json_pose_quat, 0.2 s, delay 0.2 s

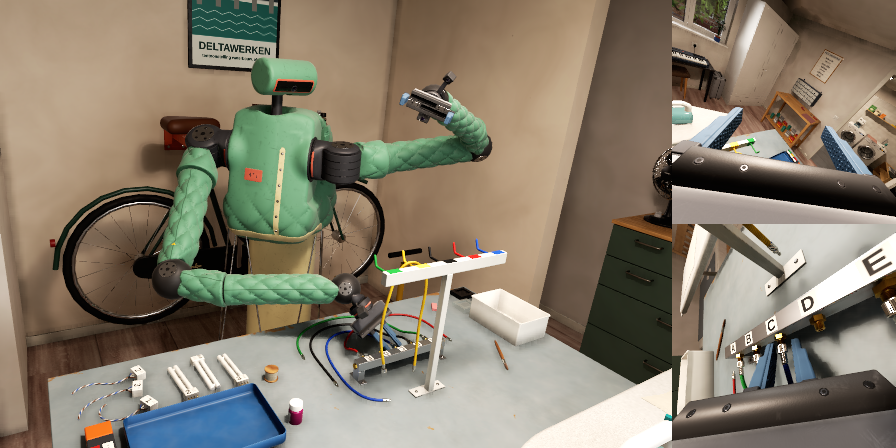R 515 497 43, 21 74 -64, 52 -64 -56, 22. L 448 500 686, 99 -11 -7, -9 -95 29, 110. Camera 1736 471 784, -94 -13 -31, -16 98 8
{"right": {"position": [0.515, 0.497, 0.043], "rotation": [0.369, -0.881, -0.208, -0.209], "gripper": 0.022}, "left": {"position": [0.448, 0.500, 0.686], "rotation": [0.138, 0.729, 0.066, 0.667], "gripper": 0.110}}

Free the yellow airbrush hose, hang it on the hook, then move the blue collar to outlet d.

{"right": {"rotation": [0.490, -0.847, -0.145, -0.149], "gripper": 0.008}, "left": {"position": [0.448, 0.502, 0.685], "rotation": [0.139, 0.729, 0.066, 0.667]}}
